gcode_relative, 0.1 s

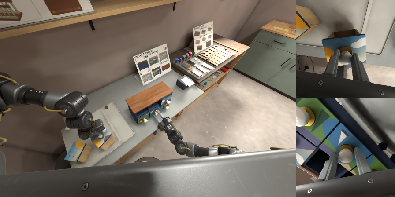R 483 -100 91, 87 49 0, -26 47 -84, 37. L 325 264 189, 0 0 -100, 48 -88 0, 26. Base. Camera 123 -4 795, 59 -5 -81, -8 -100 0

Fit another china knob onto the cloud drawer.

T1 G91 G1 X0.0 Y0.0 Z0.0 A-9.9 B-5.4 C0.5 S37.3
T2 G91 G1 X10.6 Y-5.9 Z16.8 A0.0 B0.0 C12.1 S0.0
